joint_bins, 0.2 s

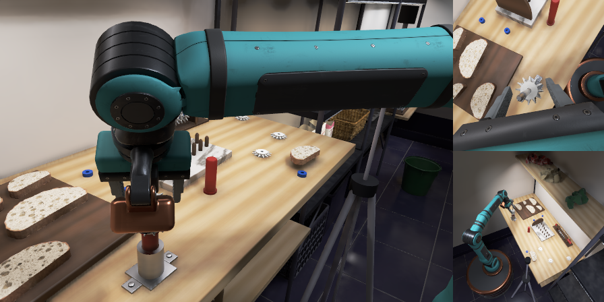R joints -32 -8 101 -28 87 -89, 552 187 148, 25 -40 -88, -84 -54 0, 70. Base. Camera 287 556 430, 34 -84 -42, -92 -40 6

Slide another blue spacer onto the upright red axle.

122 128 123 128 135 131 161 128 128 128
